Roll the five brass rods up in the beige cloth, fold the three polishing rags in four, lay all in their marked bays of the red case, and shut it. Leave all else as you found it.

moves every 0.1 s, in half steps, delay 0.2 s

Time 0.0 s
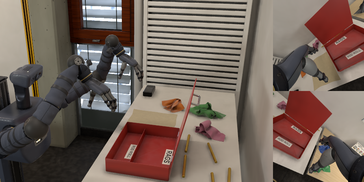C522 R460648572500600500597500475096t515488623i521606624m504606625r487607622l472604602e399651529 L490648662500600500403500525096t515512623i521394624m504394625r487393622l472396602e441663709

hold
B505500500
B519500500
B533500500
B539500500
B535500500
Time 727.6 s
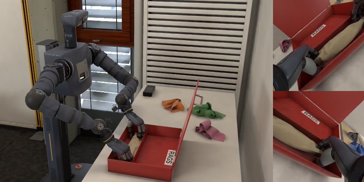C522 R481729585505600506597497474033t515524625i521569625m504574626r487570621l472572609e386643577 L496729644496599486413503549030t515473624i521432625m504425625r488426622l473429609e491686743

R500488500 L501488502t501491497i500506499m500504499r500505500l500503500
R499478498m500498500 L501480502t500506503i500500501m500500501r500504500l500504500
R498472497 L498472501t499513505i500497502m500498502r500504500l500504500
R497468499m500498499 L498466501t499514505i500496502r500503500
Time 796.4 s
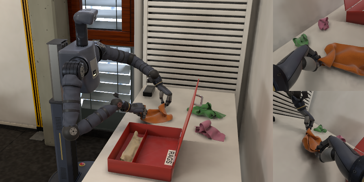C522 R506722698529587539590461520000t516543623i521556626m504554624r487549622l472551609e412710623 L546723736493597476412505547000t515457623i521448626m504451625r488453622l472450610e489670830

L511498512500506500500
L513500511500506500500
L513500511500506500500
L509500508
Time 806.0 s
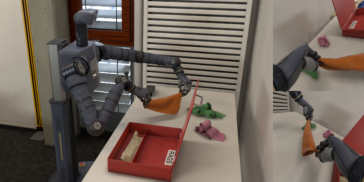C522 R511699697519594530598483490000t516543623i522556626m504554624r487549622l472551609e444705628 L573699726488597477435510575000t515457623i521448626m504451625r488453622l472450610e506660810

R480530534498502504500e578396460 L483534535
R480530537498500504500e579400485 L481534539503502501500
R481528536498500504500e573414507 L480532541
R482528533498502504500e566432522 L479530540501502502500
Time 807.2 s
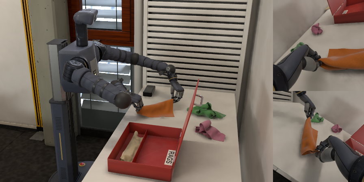C522 R501719717516596521598486488000t516543623i522556626m504554624r487549622l472551609e480666630 L563719745484597481441506580000t515457623i521448626m504451625r488453622l472450610e496667823

R500524496e525448527 L504514495
R504522491498502497500e525448527 L505512493
R506516490e519454526 L505508493
R504512491499500498500e514462520 L506506494
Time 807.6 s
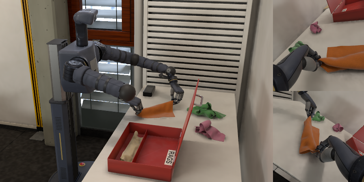C522 R500724717518596520598484488000t516543623i522556626m504554624r487549622l472551609e486658636 L563722745483597482442505581000t515457623i521448626m504451625r488453622l472450610e496669822

R503506494e508476509
L501500497
hold
hold
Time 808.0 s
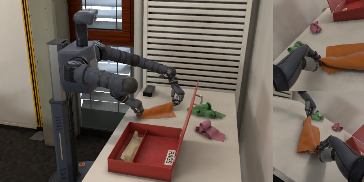C522 R502727715519596519598483488000t516543623i522556626m504554624r487549622l472551609e489650640 L564724744483597482442505581000t515457623i521448626m504451625r488453622l472450610e497670820

R499486498 L502496499
R501472497501498502500 L502494499
R505456497 L502492499500498500500
R507444496499498503500 L502490499499496503500
R509438495499496503500 L502490499
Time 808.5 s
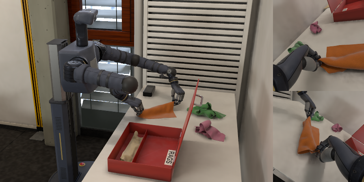C522 R502724715519596519598483488000t516543623i522556626m504554624r487549622l472551609e489648639 L564723744483597482442505581000t515457623i521448626m504451625r488453622l472450610e497669820

R511438496499496503500 L501490497498498501500
R511440496499496503500 L500492496498498501500
R513440495501496502500 L501494497498498504500
R516442496 L500494496498498504500
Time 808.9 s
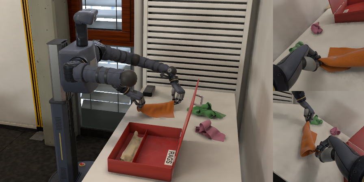C522 R504711714516597519598485491000t516543623i522556626m504554624r487549622l472551609e488637635 L564721743482596480440505580000t515457623i521448626m504451625r488453622l472450610e497669820

R516442496 L499494494498498504500
R518442495499498498500 L496494493496498505500
R520442495 L496494493496498505500
R524442493501498497500 L495494491496498505500
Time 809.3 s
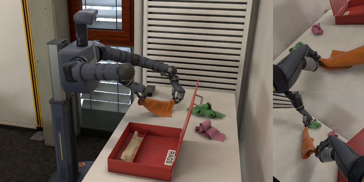C522 R507698713515597520599486492000t516543623i522556626m504554624r487549622l472551609e484627630 L564719742480596478438505579000t515457623i521448626m504451625r488453622l472450610e497669820

R526442492501498497500 L493496488496498505500
R526444492501498497500e478460485 L490498487496498505500
R526446492 L490498487496496505500
R527446494501498497500 L488500486495496507500
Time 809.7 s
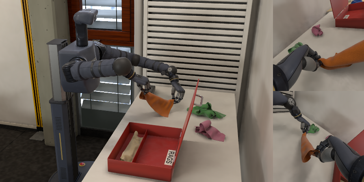C522 R512685712517597520599484494000t516543623i521556626m504554624r487549622l472551609e480619626 L563718740477594475437505577000t515457623i521448626m504451625r488453622l472450610e498669820

R528446493500500496500 L484502484495498507500
R529446490500500496500 L479504480493498508500
R531448489500500496500 L473504476493498508500
R532450491500500493500 L466506473493498508500e494504506
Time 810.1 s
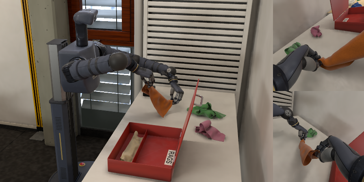C522 R518674710519596520598482495000t516543623i521556626m504554624r487549622l472551609e476612624 L560718737472592471435505576000t515457623i521448626m504451625r488453622l472450610e497670819

R533450493500500493500 L464508472493498508500e494504506
R526460492500500496500 L471508477494498506500
R519470494 L478508482496498505500
R510482497 L488504491
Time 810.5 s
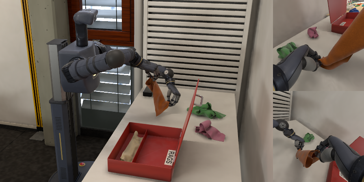C522 R526663708523595520597478495000t516543623i521556626m504554624r487549622l472551609e472608622 L553719731467588466433504574000t515457623i522448626m504450625r488453622l472450610e496671820

hold
Lm501507496
hold
hold
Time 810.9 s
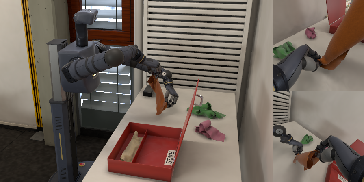C522 R528659708524595520597477495000t516543623i521556626m504554624r487549622l472551609e472607622 L550719728466586463433504574000t515457623i522448626m504450626r488453622l472450610e495672821

hold
hold
hold
Lt501489495i499508497m501502498r499496501l499496500
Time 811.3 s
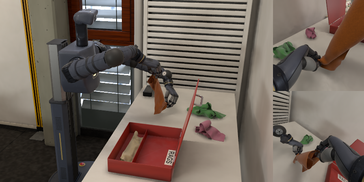C522 R528659708524595520597477495000t516543623i521556626m504554624r487549622l472551609e472607622 L550719728465586463433504574000t515457623i522448626m504450626r488453622l472450610e495672821

Lt500506500i499493500m500489500r499485501l498488501
Lt500521502i499482501m500482500r499476501l499477500
L501502502t500524502i499479500m500478500r500481500l500481500
Lt500520501i500483499m500484499r501491499l501488499
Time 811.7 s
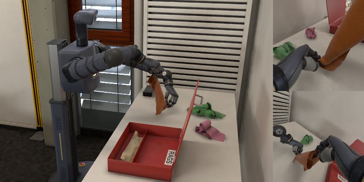C522 R528659708524595520597477495000t516543623i521556626m504554624r487549622l472551609e472607622 L550719728465586463433504574000t515457623i522447626m504447626r487448622l471447610e495672821

Lt500509500i500492499r501493499l502492499
Lm500498500
L500500500
hold
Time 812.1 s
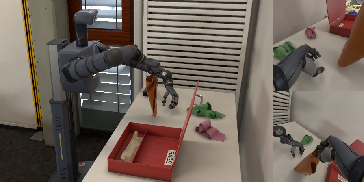C522 R528658708524595520597477495000t516543623i521556626m504554624r487549622l472551609e471607621 L550720728466587464433504574040t515481624i521426625m504425625r488430622l471427610e495672821

Lt500499500i500501500
R500500500
hold
L501498502
